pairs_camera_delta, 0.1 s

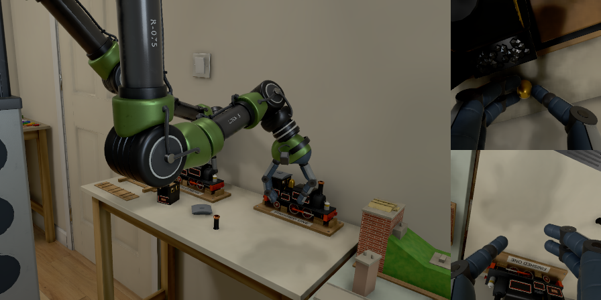R 148 111 869, -4 97 25, -96 -10 25, 46, tips 0 -32 145, 12 31 147, -12 31 147. L -68 102 1322, -4 97 25, -43 -25 87, 13, tips 0 16 146, 12 -15 146, -12 -14 147. Base. Camera 452, 4 -97 -25

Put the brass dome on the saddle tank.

R: position x=+0 y=+0 z=+0 rotation rx=+0.0 ry=+0.0 rz=+0.0 grip=-1 thumb thumb_x=+0 thumb_y=+1 thumb_z=+0 index index_x=+0 index_y=+0 index_z=+0 middle middle_x=+0 middle_y=+0 middle_z=+0 | L: position x=+0 y=+1 z=+0 grip=-13 thumb thumb_x=+0 thumb_y=-7 thumb_z=-3 index index_x=+0 index_y=+6 index_z=-2 middle middle_x=+0 middle_y=+6 middle_z=-2 | base forward=+0 left=+0 turn_left=+0.0
